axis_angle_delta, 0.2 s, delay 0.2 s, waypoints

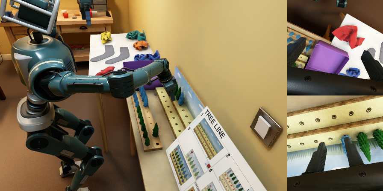R 589 -300 130, 36 -8 -93, 20 98 -1, 36. L 269 104 445, 0 0 -100, 0 100 0, 110. Base. Camera 86 -974 758, 35 71 -61, 90 -42 3

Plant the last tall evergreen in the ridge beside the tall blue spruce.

right position: -6.6 -6.7 -0.2; rotation: -0.54 -0.08 0.84 1.1
left position: 0.0 0.0 0.0; rotation: 0.60 -0.80 -0.01 0.1
base: 0.0 0.0 0.0
